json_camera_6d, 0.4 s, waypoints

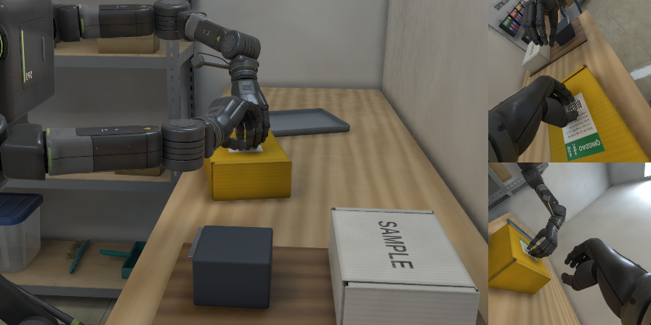R -5 -53 1143, 49 36 80, 9 -93 36, 19, tips 15 30 124, 21 63 125, 4 63 125, -12 64 122, -27 67 110. L -5 -45 1339, 0 95 32, -17 -31 93, 18, tips 15 -30 124, 21 -64 125, 4 -63 125, -12 -64 122, -28 -66 109. Base. Camera 1302, 1 -95 -32
{"right": {"position": [-0.005, -0.053, 1.143], "rotation": [-0.868, 0.107, 0.485, 0.088, -0.928, 0.363], "gripper": 0.019, "thumb": [0.015, 0.030, 0.124], "index": [0.021, 0.063, 0.125], "middle": [0.004, 0.063, 0.125], "ring": [-0.012, 0.064, 0.122], "little": [-0.027, 0.067, 0.110]}, "left": {"position": [-0.005, -0.045, 1.339], "rotation": [-0.985, 0.050, -0.164, -0.172, -0.313, 0.934], "gripper": 0.018, "thumb": [0.015, -0.030, 0.124], "index": [0.021, -0.064, 0.125], "middle": [0.004, -0.063, 0.125], "ring": [-0.012, -0.064, 0.122], "little": [-0.028, -0.066, 0.109]}, "base": [0.000, 0.000, 0.000]}

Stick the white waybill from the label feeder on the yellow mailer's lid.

{"right": {"position": [-0.004, -0.052, 1.142], "rotation": [-0.868, 0.106, 0.485, 0.089, -0.928, 0.362], "gripper": 0.021, "thumb": [0.015, 0.027, 0.124], "index": [0.021, 0.066, 0.125], "middle": [0.004, 0.066, 0.125], "ring": [-0.012, 0.067, 0.122], "little": [-0.028, 0.070, 0.110]}, "left": {"position": [-0.006, -0.042, 1.340], "rotation": [-0.985, 0.048, -0.163, -0.170, -0.315, 0.934], "gripper": 0.021, "thumb": [0.015, -0.027, 0.125], "index": [0.021, -0.067, 0.125], "middle": [0.004, -0.067, 0.125], "ring": [-0.012, -0.067, 0.122], "little": [-0.028, -0.069, 0.109]}, "base": [0.000, 0.000, 0.000]}
